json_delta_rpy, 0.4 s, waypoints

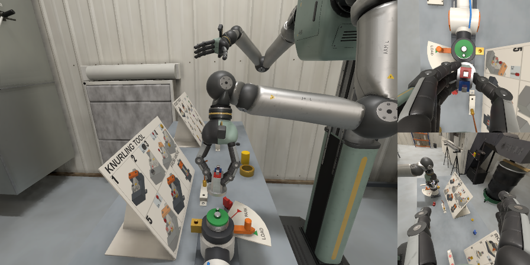R 506 -120 505, 42 83 -37, 91 -37 21, 126, tips 0 -75 145, 23 74 147, 0 74 147, -23 74 147. L 460 430 196, 2 35 -94, 100 -4 1, 22, tips 0 22 144, 23 -14 147, 0 -18 146, -23 -13 146. Base. Camera 459 850 475, 11 -93 -35, -99 -11 -3

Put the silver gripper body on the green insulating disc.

{"right": {"position": {"x": -0.1, "y": -0.2, "z": 0.0}, "rotation": {"roll": 0.0, "pitch": -0.1, "yaw": 0.0}}, "left": {"position": {"x": 1.2, "y": 9.6, "z": 2.6}, "rotation": {"roll": 0.2, "pitch": -0.4, "yaw": 2.1}, "grip": 0.06, "thumb": {"thumb_x": 0.0, "thumb_y": -19.5, "thumb_z": -7.9}, "index": {"index_x": 0.0, "index_y": 10.9, "index_z": -4.0}, "middle": {"middle_x": 0.0, "middle_y": 11.9, "middle_z": -4.9}, "ring": {"ring_x": 0.0, "ring_y": 10.0, "ring_z": -4.1}}}
